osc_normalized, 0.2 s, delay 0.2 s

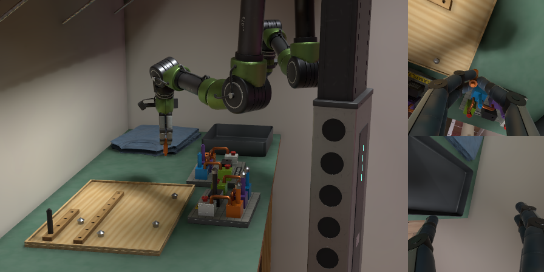R 320 -512 1095, 48 -57 -67, 43 -51 74, 126, tips 0 -75 146, 12 74 147, -12 74 147. L 440 20 977, -2 4 -100, 52 -85 -4, 2, tips 0 9 145, 12 -8 146, -12 -11 147. Base. Camera -454 1718 1481, 39 -88 -25, -91 -41 0

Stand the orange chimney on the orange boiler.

[0.000, 0.000, 0.000, 0.000, 0.000, 0.000, -1.00, 0.000, 0.000, 0.000, 0.000, 0.000, 0.000, 0.000, 0.000, 0.000, -0.071, -0.364, -0.004, 0.007, 0.011, -0.119, 1.00, 0.000, 0.000, 0.000, 0.000, 0.000, 0.000, 0.000, 0.000, 0.000, 0.000, 0.000, 0.000]
